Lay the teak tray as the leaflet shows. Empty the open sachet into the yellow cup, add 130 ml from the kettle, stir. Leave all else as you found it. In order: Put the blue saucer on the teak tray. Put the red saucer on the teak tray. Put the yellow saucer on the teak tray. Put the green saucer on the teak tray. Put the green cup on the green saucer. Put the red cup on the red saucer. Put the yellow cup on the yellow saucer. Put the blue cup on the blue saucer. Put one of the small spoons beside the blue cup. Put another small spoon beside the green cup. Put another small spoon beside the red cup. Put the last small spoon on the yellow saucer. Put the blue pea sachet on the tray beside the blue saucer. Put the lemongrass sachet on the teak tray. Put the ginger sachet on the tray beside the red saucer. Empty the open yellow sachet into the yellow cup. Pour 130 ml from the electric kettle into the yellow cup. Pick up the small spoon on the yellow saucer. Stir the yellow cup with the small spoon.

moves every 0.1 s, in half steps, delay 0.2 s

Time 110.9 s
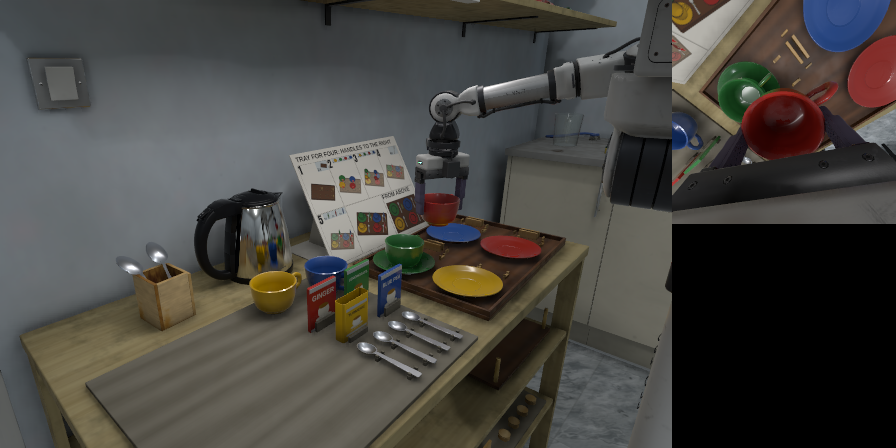C519 R563577492500600499594501533091e640499448

R610516539
R608526538
R604536533
R596542530503498499500
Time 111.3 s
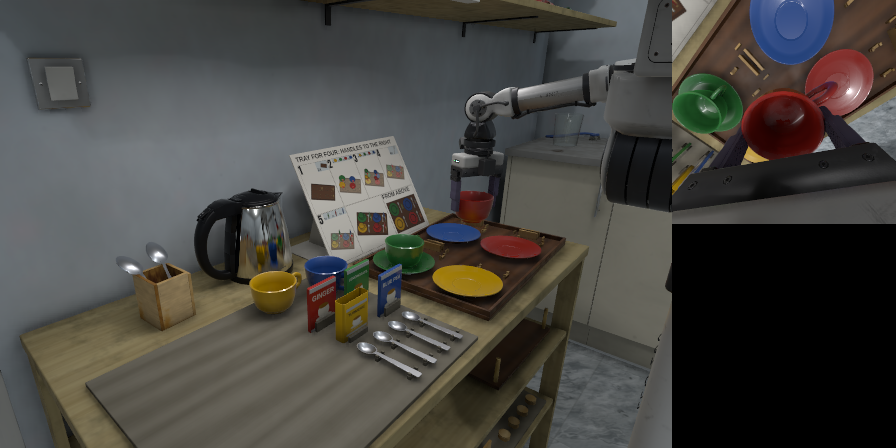C519 R585579500500600499594500533091e651501441

R587544525
R565536519
R542528511
R520514505
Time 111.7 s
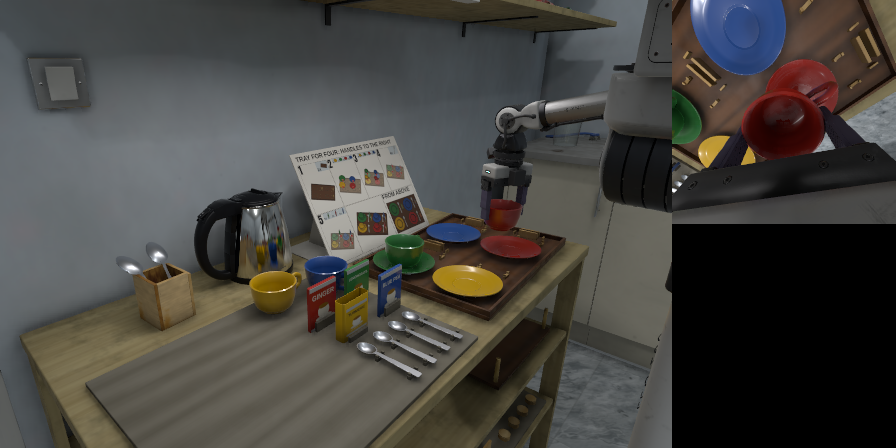C519 R605587506500600500594500534091e658507436

R508504502
hold
hold
hold
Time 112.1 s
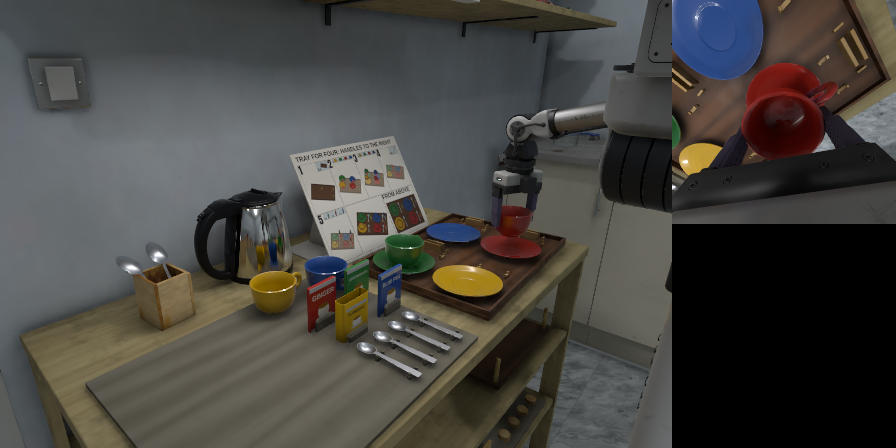C519 R611591508500600500594500534091e660509435

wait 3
R501512498
R502526497
R502536497
R501536498
